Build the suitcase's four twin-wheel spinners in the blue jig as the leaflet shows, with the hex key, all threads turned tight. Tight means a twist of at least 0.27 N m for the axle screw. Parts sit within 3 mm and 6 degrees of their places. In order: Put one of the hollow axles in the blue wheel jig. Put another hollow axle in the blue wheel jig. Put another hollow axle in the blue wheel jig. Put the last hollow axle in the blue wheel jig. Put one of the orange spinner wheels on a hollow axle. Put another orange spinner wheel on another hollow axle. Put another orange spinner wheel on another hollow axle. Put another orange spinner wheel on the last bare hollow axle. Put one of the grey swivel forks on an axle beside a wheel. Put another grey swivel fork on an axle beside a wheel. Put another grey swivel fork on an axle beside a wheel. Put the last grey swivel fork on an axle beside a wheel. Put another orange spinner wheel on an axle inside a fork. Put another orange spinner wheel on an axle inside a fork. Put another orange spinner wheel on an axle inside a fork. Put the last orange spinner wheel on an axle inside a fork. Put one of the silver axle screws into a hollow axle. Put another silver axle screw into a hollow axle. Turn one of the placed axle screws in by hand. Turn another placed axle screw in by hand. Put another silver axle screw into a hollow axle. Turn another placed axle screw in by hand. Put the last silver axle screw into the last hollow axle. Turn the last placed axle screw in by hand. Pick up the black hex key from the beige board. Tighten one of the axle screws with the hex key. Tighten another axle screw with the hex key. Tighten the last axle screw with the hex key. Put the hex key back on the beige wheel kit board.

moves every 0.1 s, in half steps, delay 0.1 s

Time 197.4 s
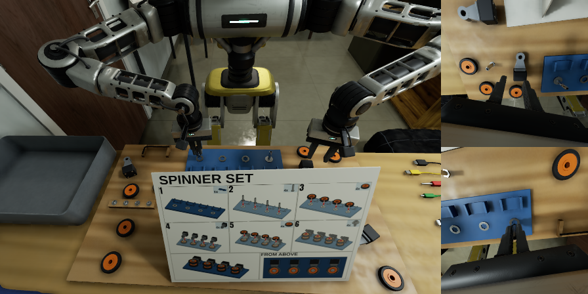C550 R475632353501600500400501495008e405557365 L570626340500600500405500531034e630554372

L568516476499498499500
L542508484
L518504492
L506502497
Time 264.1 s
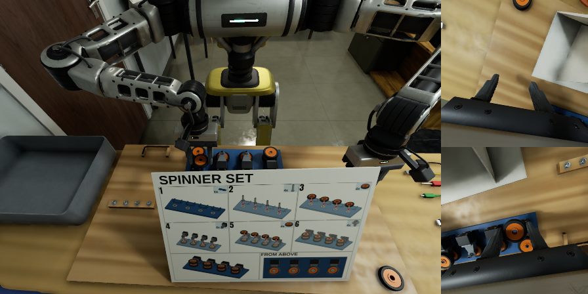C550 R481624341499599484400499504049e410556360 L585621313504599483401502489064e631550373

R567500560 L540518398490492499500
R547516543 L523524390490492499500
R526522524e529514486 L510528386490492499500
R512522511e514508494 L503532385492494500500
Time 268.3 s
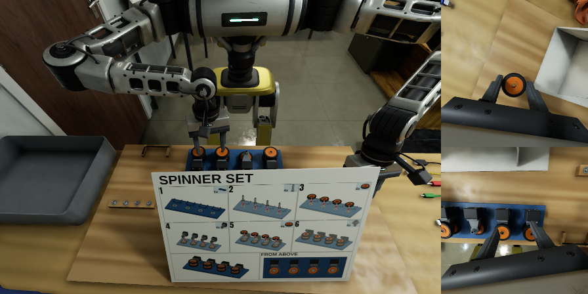C550 R485621345500599487404496472064e414554357 L584626313504595470401500486049e632552375

R429520450506432505500 L408492579501506499500
R429520450506432505500 L396496565503506500500
R429520450506432505500 L388498557501508501500
R430518449506432505500 L384498551500510500500
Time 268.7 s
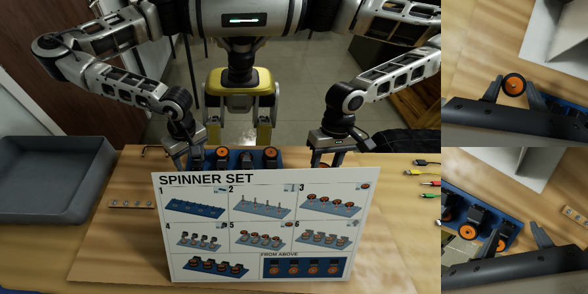C550 R470625335501600492428495431064e405553365 L564625330503596471401500490049e628554369

R430518449504432504500e485494516 L383496550500510500500e410514414
R430520449504432504500 L384496548501510501500e395510419
R432518450504434504500 L386498550501510501500
R435518456506436503500 L387502548500508500500
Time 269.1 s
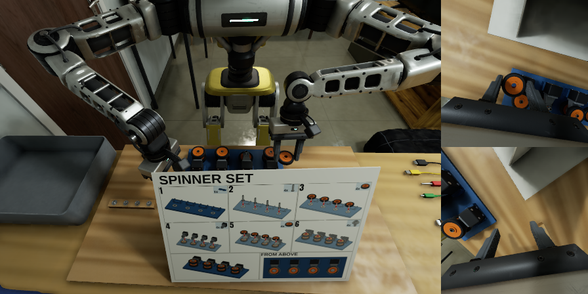C550 R455629324500600496470497405064e401552369 L540624340501596470400500497049e610557352

R443514461504444501500 L398506542500508500500
R453512468503454500500 L419510534500508500500
R468508476501466501500 L446512523
R480506484501478501500 L472514512500502503500
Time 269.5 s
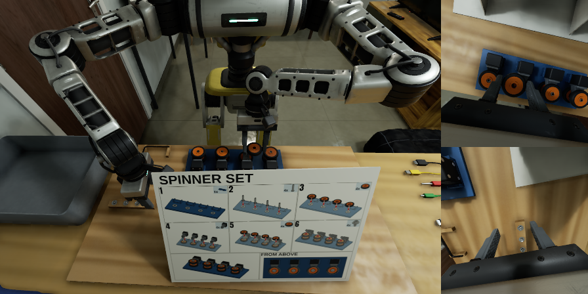C550 R444632316500600500507500400064e401554369 L520625349500596471400501502049e586561342

R490502490500488500500 L489512506
R496500496
hold
hold
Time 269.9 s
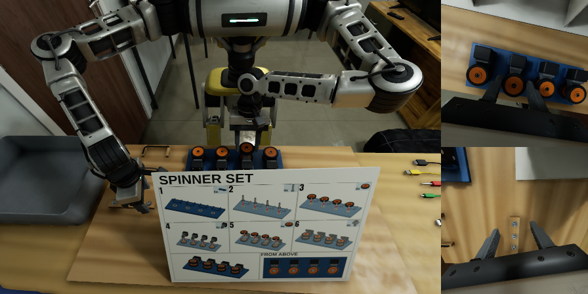C550 R440633313500600501521501402064e401554369 L515627351498596471400499504049e582563341

hold
hold
R500502500500500500460
R500506500500498500460 L499502499
R499512501500498500460
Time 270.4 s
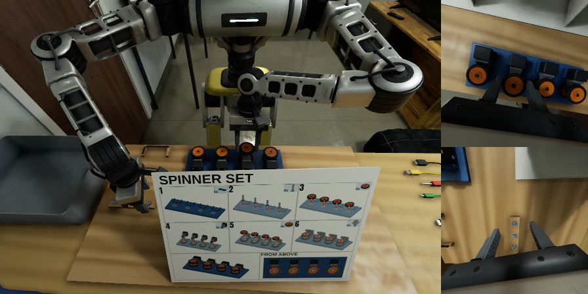C550 R440633313500600501521501402047e401554369 L515627351498596471400499504049e582563341

R497516500 L499506499
R497520500499500501500 L500510500
R500522500 L500516500
R500520500 L500518500
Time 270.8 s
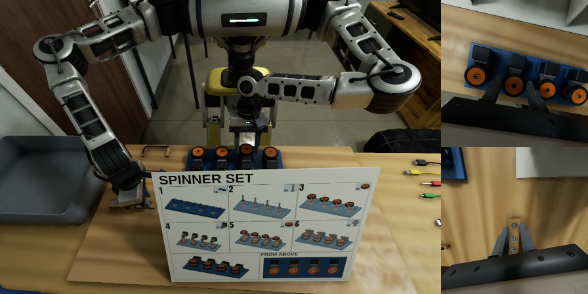C550 R439637313500600500522500402022e401556368 L515629351498596471400500504049e582564341

R499516499 L500518500
R500510500 L500514500
R500506500 L500510500
hold
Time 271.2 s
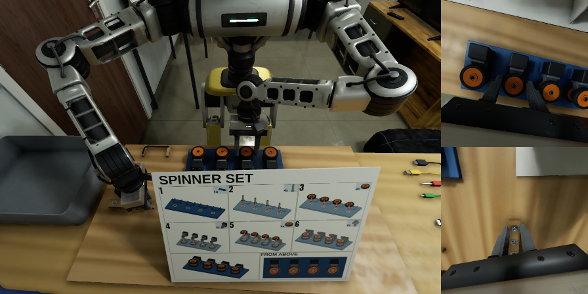C550 R439640313499600500522500402022e402557368 L515632351498596471400500504049e582566342

hold
hold
R500500500500500500478 L500502500501502499515
Re500494500
L500500500500500500500
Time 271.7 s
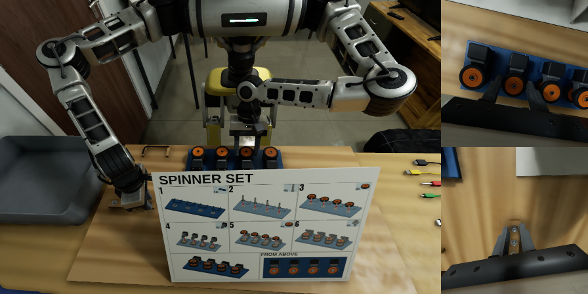C550 R439640313499600500522500402008e402557368 L515633351499596471400500504063e581566342

R500500500
R500498500 L500498500
R500494500 L500492500
R500482500 L501482499
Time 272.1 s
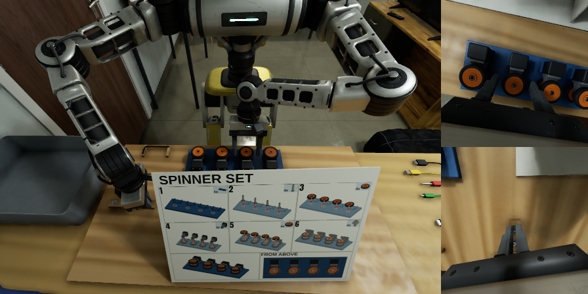C550 R439640313499600500522500402008e402557368 L515633351499596471400500504064e581566342

R501466501 L504468498500498500500
R507452504500494500500 L517458499502486504500
R517442508500484500500 L537456499503470508500
R542446517500464500500 L565464495508452512500
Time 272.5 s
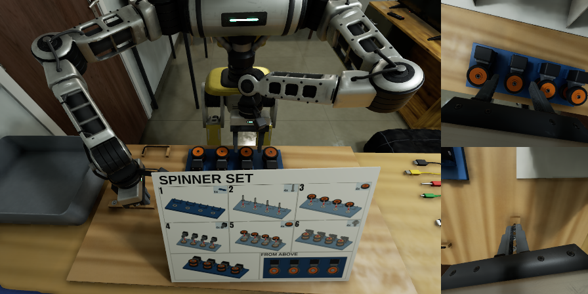C550 R440634313500600500524500403008e401554369 L516626351499596471400499500064e584563341

R568460530501442499500e508478488 L590478494511432518500
R591476540501422499500e519484477 L607490493512418519500
R605488548501410499500 L616494493513410518500
R612494552500402500500 L620496494513406518500
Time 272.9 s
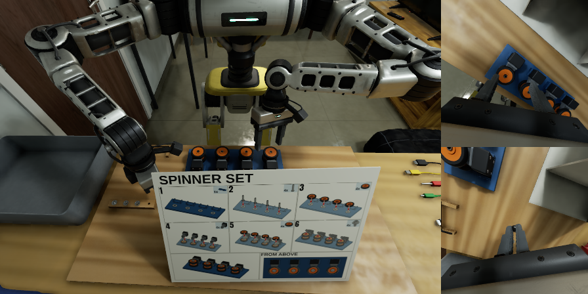C550 R453625319500600500559500420008e403550367 L534621350499597477411489455064e605562349

R614496554500400500500 L621498493513406515500
R615494552501400499500 L621498493513406512500
R617494551501400499500 L621496493512406511500
R618494546501400499500 L621496493512406508500
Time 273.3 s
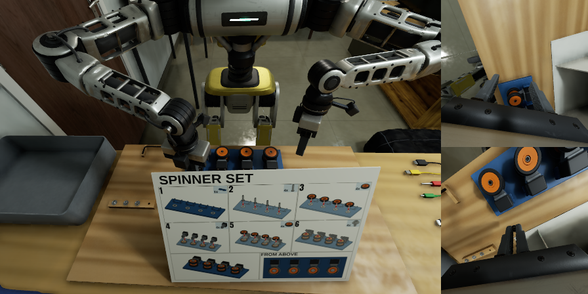C550 R477623330500600500598500480008e413550358 L559620348500599487463488408064e629559372

R619494545500400500500 L621496493513406507500
R618496544501400499500 L613496493512410505500
R618496544501400499500 L600498495510420504500
R616496542501400499500e615484473 L578498496508440500500e508490535
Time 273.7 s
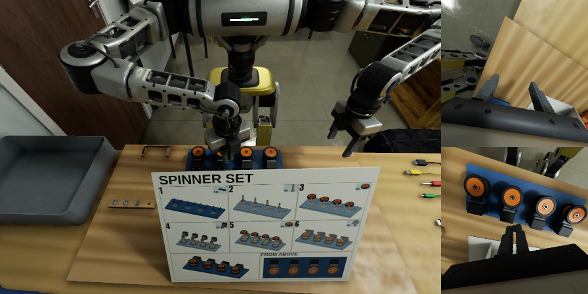C550 R502622340499600501585500552008e433551347 L585619347500600496531496405064e640554394

R616496542499402499500e621484481 L552498497506460500500
R605500537499412499500e603498492 L528498499503478500500
R583506531500428497500e584510501 L511500500
R556512519501452499500
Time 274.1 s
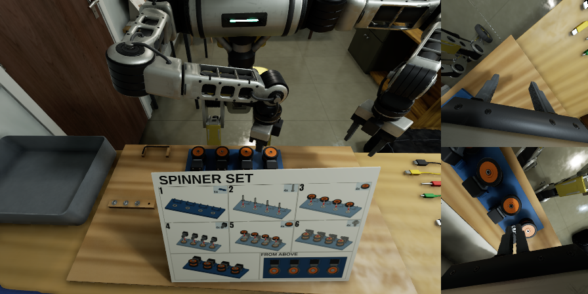C550 R526622349499600500531500595008e457550343 L597619346499600500561501421064e642552402

R532514510501474499500
R512512505499488499500
R501506501499496499500
hold
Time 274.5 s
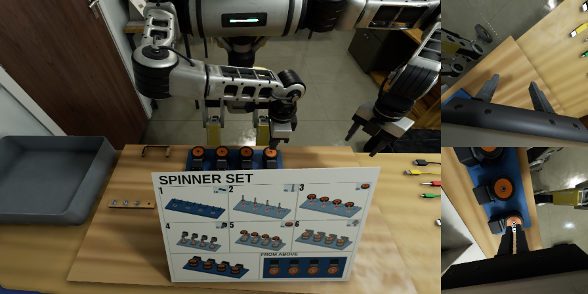C550 R535624352500600500507500600008e465552344 L597619346500600500561500421064e642552401

hold
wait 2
R501500499
R501502499
R500506500500502500500
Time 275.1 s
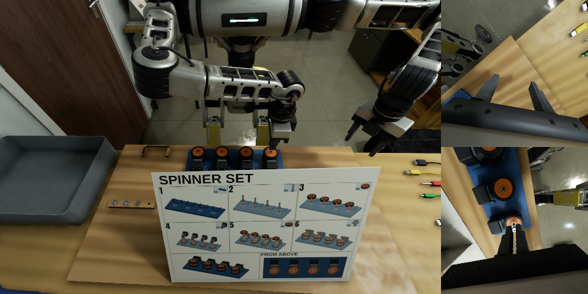C550 R535624352500600500507500600008e465552344 L597619346500600500561500421064e642552401

R499508499
R500508497
R500510497499500499500
R500512500
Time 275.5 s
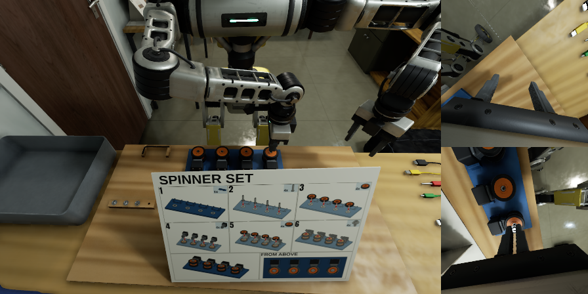C550 R535626352500600500508500600008e465553344 L597619346500600500561500421064e642552401

R499512501
R500510500
R500510500
R500510500
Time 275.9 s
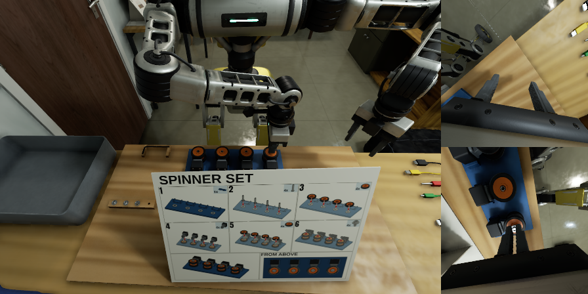C550 R535628352500600500508500600008e465554344 L597619346500600500561500421064e642552401

R500508500
R500500500
hold
hold
hold
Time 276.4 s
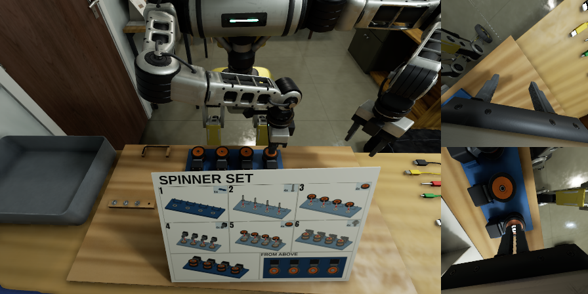C550 R535629352500600500508500600008e465555344 L597619346500600500561500421064e642552401

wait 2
R500500500500534500500 L500500500500494500460
R500500500500570500500 L500500500500488500460
R500500500500596500500 L500500500500476500460
R500500500500608500500e500504500 L500500500500464500500
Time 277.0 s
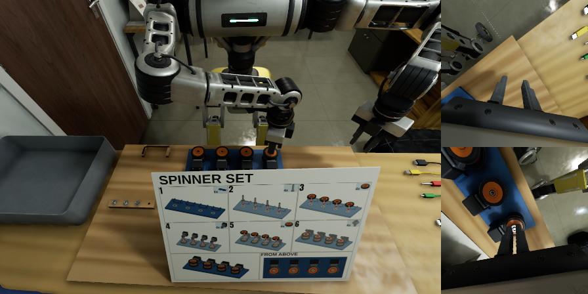C550 R535629352500600500540500592008e465556344 L597619346500600500566500424023e642552401

R500500500500616500500 L500500500500448500500
R500500500500618500500 L500500500500438500500
R500500500500618500500 L500500500500432500500
R500500500500618500500e501508501 L500500500500428500500
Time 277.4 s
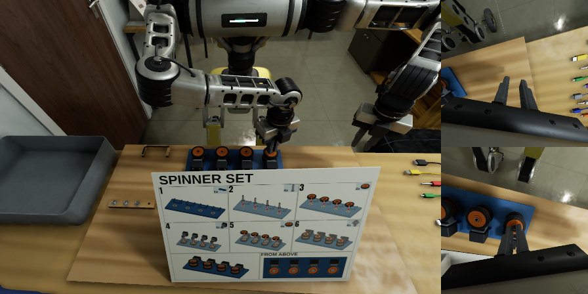C550 R535629352500600500595500531008e465557344 L597619346500600500590500456022e642552401

R500500500500618500500 L500500500501428499500
R500500500500618500500 L501500501501428499500
R500500500500618500500e497506500 L500500500500426500500
R500500500500618500500 L500500500499426499500
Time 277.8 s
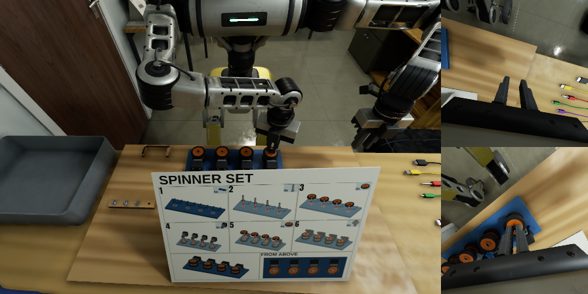C550 R535629352500600500585500448008e464560344 L597619346500600501600500508022e642552401

R500500500500618500500 L500500500500426500500
R500500500500618500500 L500500500500428500500
R500500500500618500500 L500500500500428500500
R500500500500620500500e499510501 L499500501500426500500
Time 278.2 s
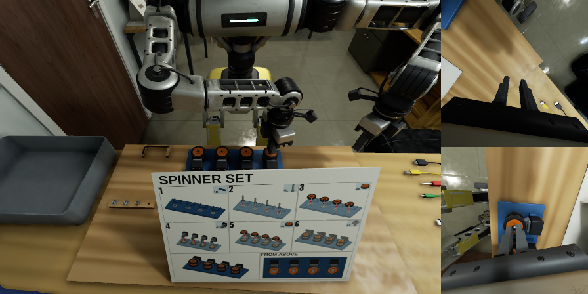C550 R535629352500600500515500401008e464562345 L597619346500600500581500558022e642552401

R500500500500620500500 L499500501500426500500
R500500500500618500500 L500500500500426500500
R500500500500618500500 L500500500501426499500
R500500500500618500500e497514503 L501500501501426499500
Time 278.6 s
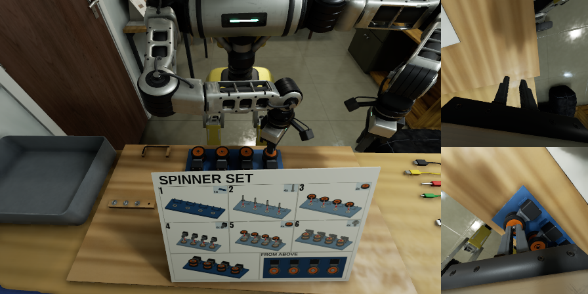C550 R535629352500600500434500425008e463565345 L597619346500600500539500592022e642552402

R500500500500618500500 L500500500500428500500
R500500500500618500500 L500500500500428500500
R500500500500618500500e499518504 L500500500500430500500
R500502500500618500500 L500500500500434500500
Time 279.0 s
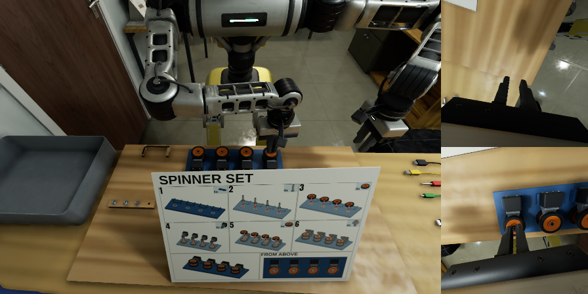C550 R535629352500600500400500491008e463569346 L597619346500600501493499600022e642553402

R500502500500618500500 L500500500500444500500
R500502500500616500500e497520506 L500500500500456500500
R500500500500604500500 L500500500500470500500
R500500500500584500500 L500500500500482500500
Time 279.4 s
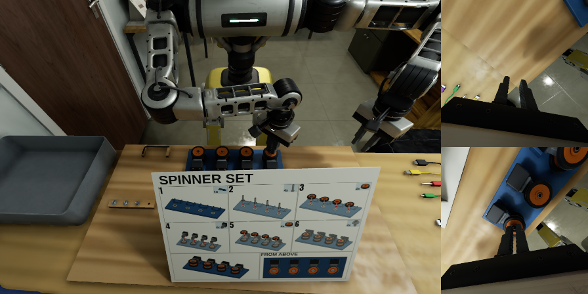C550 R535629352500600501435500576008e463573347 L597619346500600500451500587022e642553402

R500500500500550500500 L500500500500492500500
hold
hold
R500500500500500500500 L500500500500500500500
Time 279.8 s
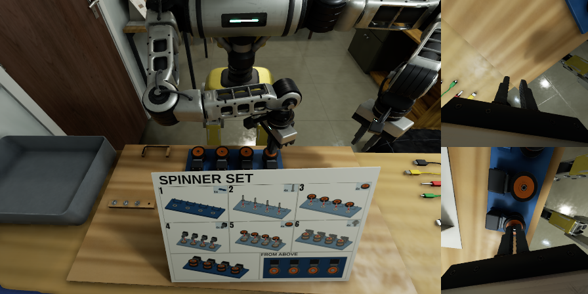C550 R535629352500600501461500592008e462576348 L597619346500600500446500584022e642553402

R500500500500500500514 L500500500500500500497
hold
hold
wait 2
R500496500 L496502502500502500500
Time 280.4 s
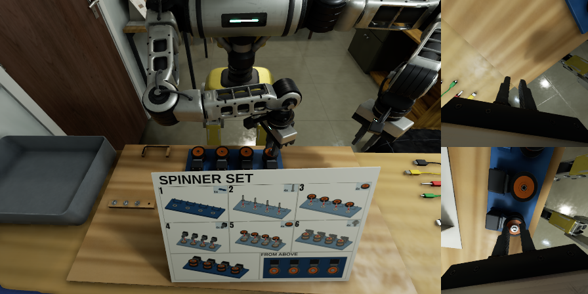C550 R535629352500600501461500592022e462576348 L597619346500600500446500584019e642553402

R499488499 L489502500500504500500
R488478495500492500500 L479502502500508500500
R474474490500480500500 L470502503500514500500
R447476481500462500500 L458502504500518500500e495504468
